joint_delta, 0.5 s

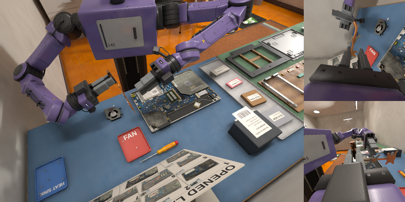R joints 50 49 123 102 12 -80 -71, 419 -46 1000, -38 89 26, 93 37 7, 13. L joints 124 69 57 131 -45 -18 62, 461 63 981, 36 -86 -37, -20 31 -93, 24. Torso joints 631. Base. Camera 848 76 1390, -62 4 -78, 11 99 -4

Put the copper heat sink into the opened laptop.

R476495501520534520499496 L479495513500507518478500 B500500500
